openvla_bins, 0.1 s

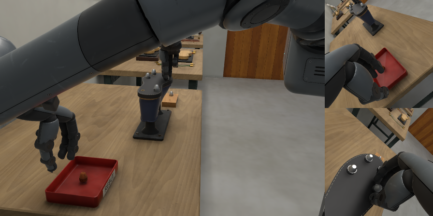R 13 -118 1031, -2 94 33, 7 -33 94, 25, tips 17 27 123, 25 68 124, 6 68 124, -13 42 60. L -194 94 549, -2 94 34, -27 32 -91, 30, tips 17 -24 123, 26 -70 125, 6 -70 125, -13 -40 67. Base. Camera 416, 2 -94 -34

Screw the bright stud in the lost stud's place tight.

128 127 128 129 93 115 67 128 128 128 128 127 128 128 128 128 128 128 130 128 128 128 128 128 128 81 128 128 128 128 128 128 128 128 128 128 128 128 128 128 128
